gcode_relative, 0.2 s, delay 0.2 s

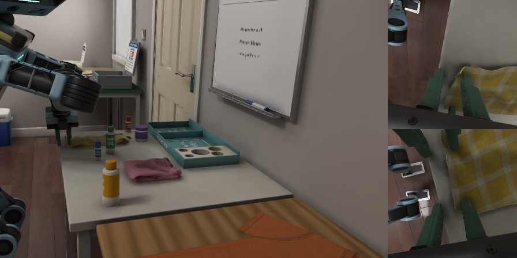R 307 -45 802, 4 23 -97, 100 5 6, 26. L 304 41 801, 8 -30 -95, 100 5 7, 25. Base. Camera 328 -1443 1248, 33 91 -26, 94 -32 7

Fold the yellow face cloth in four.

T1 G91 G1 X-0.4 Y0.2 Z7.5 A0.0 B0.6 C0.0 S26.0
T2 G91 G1 X-0.2 Y-0.1 Z7.3 A-0.1 B0.6 C0.0 S25.5
